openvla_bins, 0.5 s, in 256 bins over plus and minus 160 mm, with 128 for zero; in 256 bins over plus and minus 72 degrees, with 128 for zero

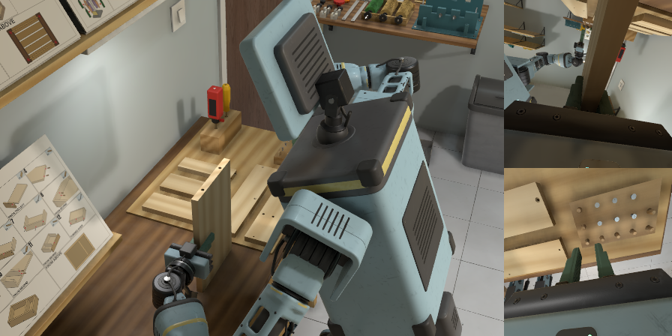R 148 -76 2149, -1 81 58, 39 -54 75, 24. L -119 177 1691, 38 -54 75, -92 -23 31, 18. Base. Camera 1281, 0 -81 -58

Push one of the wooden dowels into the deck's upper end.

127 153 145 128 128 127 56 128 128 129 128 128 128 0 128 128 128
